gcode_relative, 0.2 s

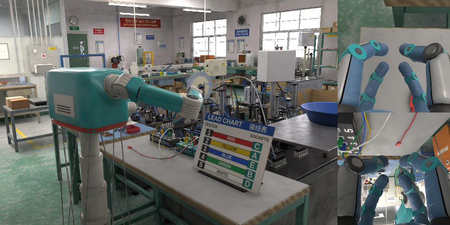R 401 -251 230, -7 64 -76, -69 52 51, 25, tips 0 -19 123, 19 0 123, 0 19 123, -19 0 123. L 325 180 124, 3 68 -74, 80 43 43, 24, tips 0 19 123, 19 0 123, 0 -19 123, -19 0 123. Base. Camera -847 -1353 628, 72 66 -21, 67 -74 -2

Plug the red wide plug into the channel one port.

T1 G91 G1 X-29.8 Y-34.0 Z10.4 A0.0 B0.0 C0.0 S24.8
T2 G91 G1 X-8.8 Y-16.0 Z-30.5 A1.1 B-2.5 C3.3 S24.0
